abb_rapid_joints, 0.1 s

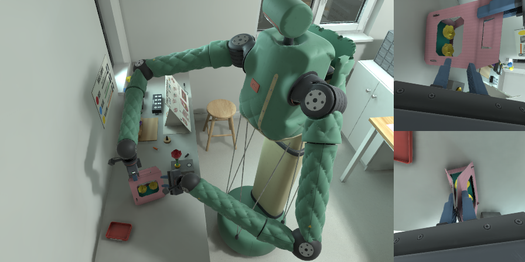R joints 71 41 -91 100 73 -79 71, 758 -160 183, 0 0 -100, -17 -99 0, 11. L joints 29 34 -57 115 47 -46 55, 645 -65 179, 33 -74 -59, -24 -67 70, 32. Torso joints 912. Base. Camera 883 675 1244, -36 -62 -69, -86 51 -1
T_ROB_R: MoveAbsJ [71.1,40.9,-91.2,100.1,72.7,-79.2,70.8], vmax, fine, tool0;
T_ROB_R: g_MoveTo 11.3;
T_ROB_L: MoveAbsJ [29.1,33.7,-57.4,115.5,46.8,-46.3,55.3], vmax, fine, tool0;
T_ROB_L: g_MoveTo 31.5;
Set_torso [912.3];
Set_base [0.0,0.0,0.0];

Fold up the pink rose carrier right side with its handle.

T_ROB_R: MoveAbsJ [71.0,40.9,-91.2,100.1,72.7,-79.1,70.7], vmax, fine, tool0;
T_ROB_R: g_MoveTo 8.3;
T_ROB_L: MoveAbsJ [30.3,34.3,-57.5,111.9,60.5,-38.9,48.3], vmax, fine, tool0;
